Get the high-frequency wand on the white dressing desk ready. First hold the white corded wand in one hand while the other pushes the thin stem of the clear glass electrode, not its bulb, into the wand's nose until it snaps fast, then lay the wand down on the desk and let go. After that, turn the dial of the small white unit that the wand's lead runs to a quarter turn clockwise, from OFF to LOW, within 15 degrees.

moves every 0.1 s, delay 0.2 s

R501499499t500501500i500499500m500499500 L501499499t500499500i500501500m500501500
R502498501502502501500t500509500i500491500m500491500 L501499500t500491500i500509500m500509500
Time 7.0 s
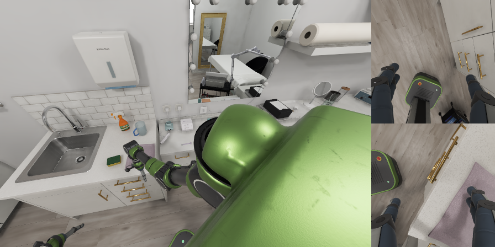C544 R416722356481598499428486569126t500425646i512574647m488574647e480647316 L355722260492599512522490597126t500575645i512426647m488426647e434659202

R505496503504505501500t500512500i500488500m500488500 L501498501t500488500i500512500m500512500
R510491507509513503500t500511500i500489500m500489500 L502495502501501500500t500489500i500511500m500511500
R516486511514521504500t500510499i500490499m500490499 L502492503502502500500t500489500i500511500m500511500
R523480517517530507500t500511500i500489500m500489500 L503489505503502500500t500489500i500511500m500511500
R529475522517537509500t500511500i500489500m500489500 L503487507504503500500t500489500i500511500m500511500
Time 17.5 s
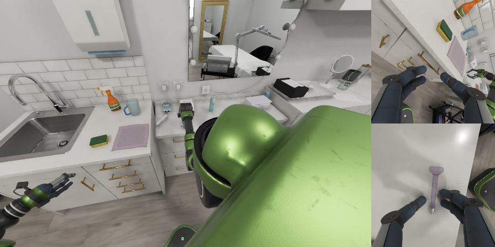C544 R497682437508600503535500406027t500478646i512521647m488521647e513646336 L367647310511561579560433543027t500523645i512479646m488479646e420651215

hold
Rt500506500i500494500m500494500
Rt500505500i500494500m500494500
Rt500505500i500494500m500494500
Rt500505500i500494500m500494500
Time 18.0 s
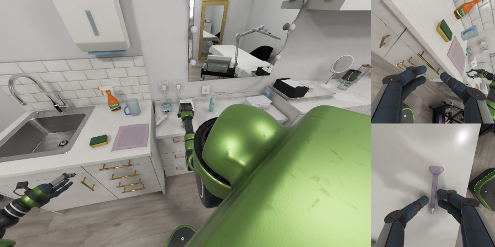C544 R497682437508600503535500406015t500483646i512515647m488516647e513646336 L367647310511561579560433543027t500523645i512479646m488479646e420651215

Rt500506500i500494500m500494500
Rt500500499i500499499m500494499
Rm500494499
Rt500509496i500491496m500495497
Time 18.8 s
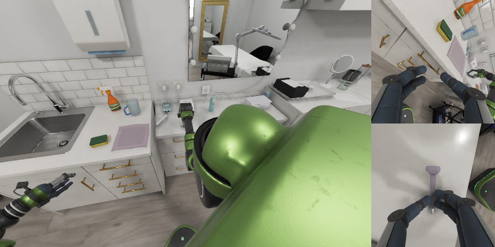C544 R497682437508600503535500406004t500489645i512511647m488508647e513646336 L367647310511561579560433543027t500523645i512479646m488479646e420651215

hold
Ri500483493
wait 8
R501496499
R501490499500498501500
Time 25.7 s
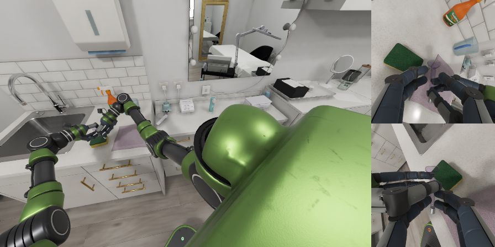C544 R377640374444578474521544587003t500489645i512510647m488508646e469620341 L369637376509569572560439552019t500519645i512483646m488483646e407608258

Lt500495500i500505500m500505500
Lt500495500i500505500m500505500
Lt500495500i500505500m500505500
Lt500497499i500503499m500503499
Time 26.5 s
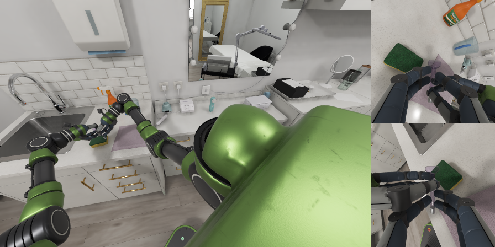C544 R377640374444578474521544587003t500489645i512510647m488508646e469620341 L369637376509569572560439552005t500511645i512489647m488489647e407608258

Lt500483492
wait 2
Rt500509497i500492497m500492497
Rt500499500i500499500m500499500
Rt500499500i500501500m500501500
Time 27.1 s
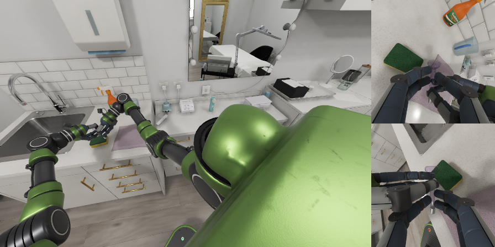C544 R377640374444578474521544587003t500489645i512510647m488508646e469620341 L369637376509569572560439552004t500510644i512489646m488489646e407608258

Rt500498500i500503500m500503500
Rt500497499i500504499m500504499
Rt500493499i500508499m500509499
Rt500485499i500515499m500516500
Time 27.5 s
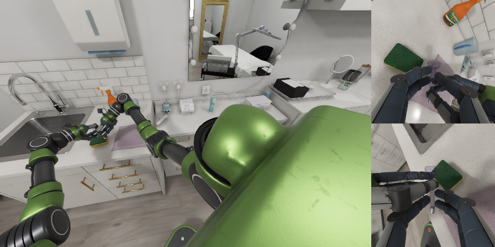C544 R377640374444578474521544587008t500486646i512512647m488510647e469620341 L369637376509569572560439552004t500510644i512489646m488489646e407608258

Rt500483500i500518500m500519501
hold
Rt500494500
hold
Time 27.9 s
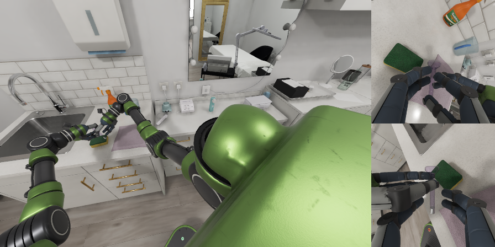C544 R377640374444578474521544587034t500473645i512525646m488524646e469620341 L369637376509569572560439552004t500510644i512489646m488489646e407608258

Ri500501500
R501498498m500501500
hold
R503496499
R506492501500501499500
R512484504500502499500
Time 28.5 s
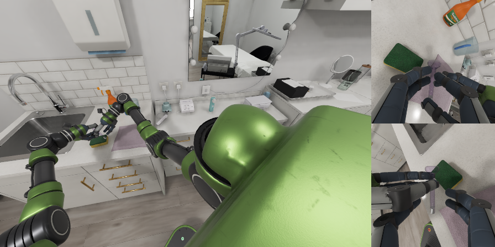C544 R377640374444578474521544587048t500467645i512532646m488532647e469620341 L369637376509569572560439552004t500510644i512489646m488489646e407608258

R519475508500503499500
R528476516500508498500 L502498497
R536486527501516495500
R541499537501523493500
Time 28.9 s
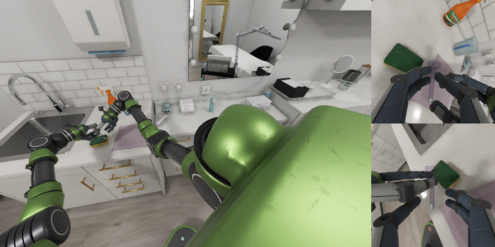C544 R380636376444579475523544587048t500467645i512532646m488532647e471621341 L369637376509569572560439552004t500510644i512489646m488489646e407608258

R543508544501527493500
R543514547501530493500
R544516548500531493500
R543517548500532494500 L501499498502498501500t500484493
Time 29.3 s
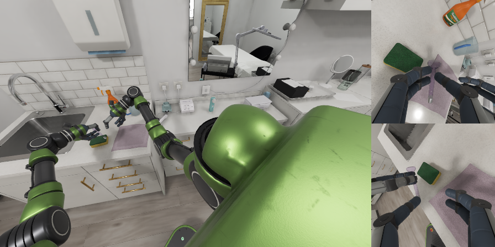C544 R392634387445582487543541580048t500467645i512532646m488532647e478626343 L369637376509569572560439552004t500510644i512489646m488489646e407608258

R543517548500532495500 L503500498505495503500
R543517547500532496500 L507502499508490504500
R543517547499532496500 L511502500510484503500
R543517547499532497500 L514503501510479501500
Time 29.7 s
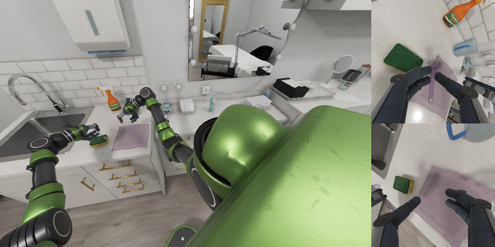C544 R406640404450586506571537559048t500467645i512532646m488532647e487632342 L369637376507568573560439552004t500511645i512490646m488489646e408611257

R542517547498532498500 L516503502511475498500
R542518547498532498500 L517504503511474495500
R541519547498531499500 L517504503511474493500
R540520546498530499500 L516504503511474491500
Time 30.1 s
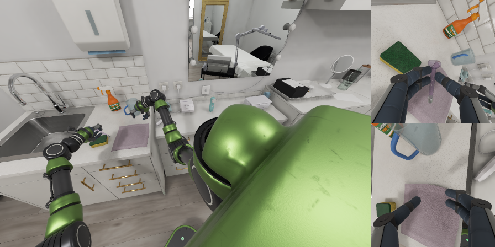C544 R418645419457588520587535534048t500467645i512532646m488532647e493636342 L372638377492561579552436556004t500511645i512490646m488489646e418627252

R540522545498528499500 L516504503511475491500
R539524544498526499500 L516504503511476490500
R538525543498524500500 L516504504511477490500
R533522538498521500500 L514503503511479491500
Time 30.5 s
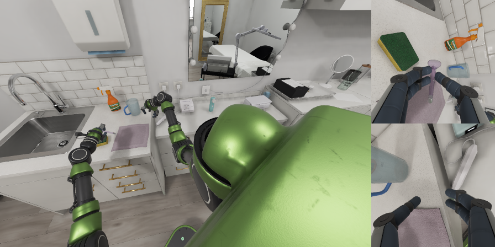C544 R433653437468590531594534497048t500467645i512532646m488532647e497637343 L377640379471553580526424560004t500511645i512490646m488489646e429637248

R526517529499516500500 L512502503510484493500
R519512521499512500500 L510500502508488495500
R515510516500509500500 L508500500506490496500
R514508515500508500500 L508500500506490496500
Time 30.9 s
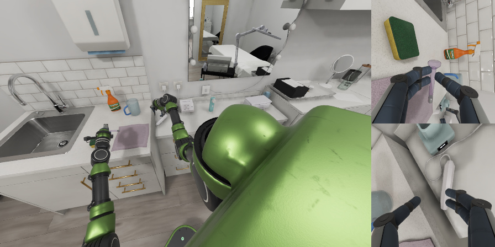C544 R443660449476591535591534475048t500467645i512532646m488532647e500635346 L380642381459548578506417555004t500511645i512490646m488489646e436640248

R513508513500508500500 L510501501507487495500
R512507512499507500500 L514502503510484495500
R508505508 L515503504512482494500
R505502504500503499500 L516503504513481495500
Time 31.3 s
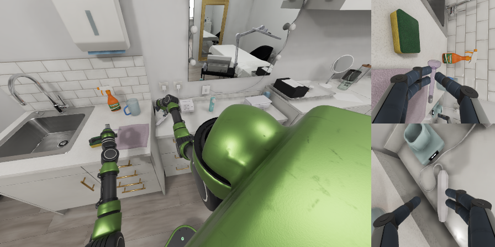C544 R448664455479591536587534465048t500467645i512532646m488532647e501633347 L383642382452544576496413548004t500511645i512490646m488489646e440640249

L515503504512482496500
L515503503511483497500
L512502502508486498500
L509501501506490499500
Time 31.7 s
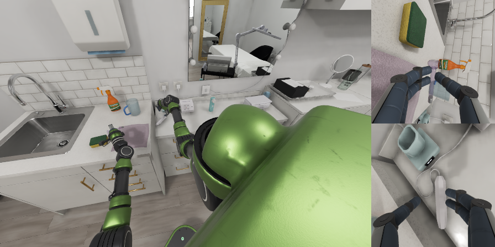C544 R451666458482591537585533460048t500467645i512532646m488532647e501632348 L387644383439537569480408533004t500511645i512490646m488489646e445637254

L506500500503494500500
hold
hold
hold
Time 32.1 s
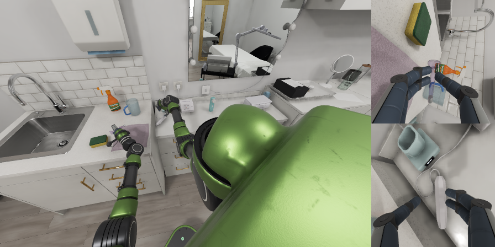C544 R451666458482591537585533460048t500467645i512532646m488532647e501632348 L390645384431533564475406522004t500511645i512490646m488489646e448631260

hold
R501500498499500500500
R501502498497500499500
R501506498493500498500
R501511498490500496500
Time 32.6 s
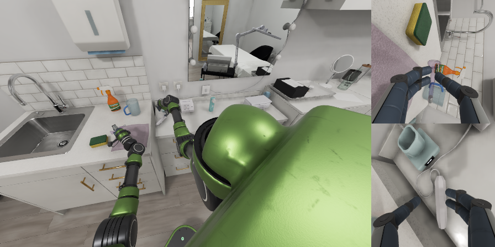C544 R451666458482591537585533460048t500467645i512532646m488532647e501632348 L391645385430533563475406522004t500511645i512490646m488489646e448631260

R500518499489500496500
R500524500489500496500
R500526500
R500524500496500498500
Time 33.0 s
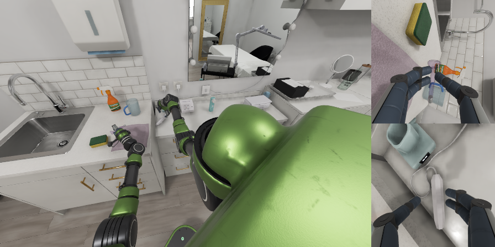C544 R451669458485594530586527457048t500467645i512532646m488532647e500628352 L391645385430533563475406522004t500511645i512490646m488489646e448631260

R500519500
R499513499
R500506499
hold
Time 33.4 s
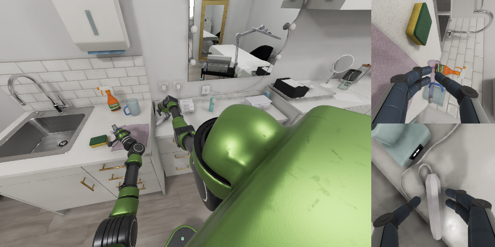C544 R451678458488597521587520455048t500467645i512532646m488532647e498623355 L391645384430533563475406522004t500511645i512490646m488489646e448631260

hold
hold
Rt500505500i500495500m500495500
R500499498
Rm500495500
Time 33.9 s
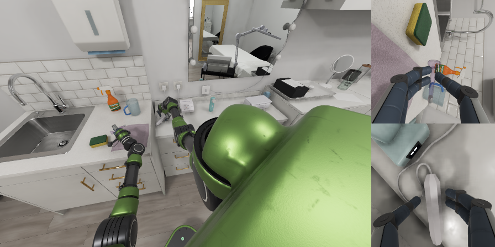C544 R451680459488597521587520455048t500467645i512532646m488532647e498622356 L391645385430533563475406522004t500511645i512490646m488489646e448631260

Rt500505500i500495500m500495500 L500498498
Ri500495500m500495500
Rt500504500m500495500
Rt500504500i500495500m500495500
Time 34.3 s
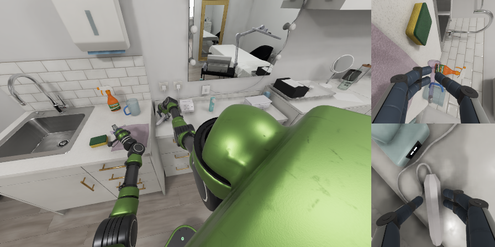C544 R451680459488597521587520455037t500472645i512527646m488526647e498622356 L391645385430533563475406522004t500511645i512490646m488489646e448631260

Rt500504500i500496500m500495500
Rt500499500i500496500m500501500
Rt500499500i500495500m500501500
Rt500507498i500496499m500494498
Rt500516495i500492497m500488496
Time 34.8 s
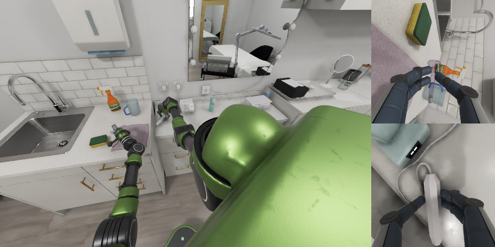C544 R451680459488597521587520455028t500476646i512521647m488521647e498622356 L391645385430533563475406522004t500511645i512490646m488489646e448631260

Rt500521492i500488495m500484495 Lt500485493i500516493m500516493
Ri500487495
R500495498i500486495
R500489498t500517494i500485495m500484495
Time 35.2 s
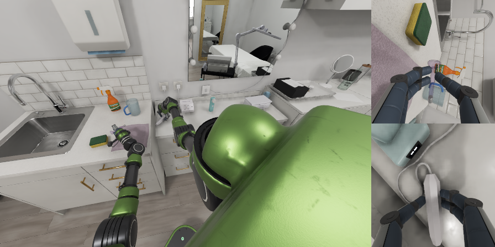C544 R451680459488597521587520455025t500479645i512520646m488520646e498622356 L391645385430533563475406522004t500511645i512490646m488489646e448631260

R500478498 L501499498501499500500
R499464497500501500500
R499453496500502499500 L501498498501499501500
R498446495499502499500 L500498497502499501500
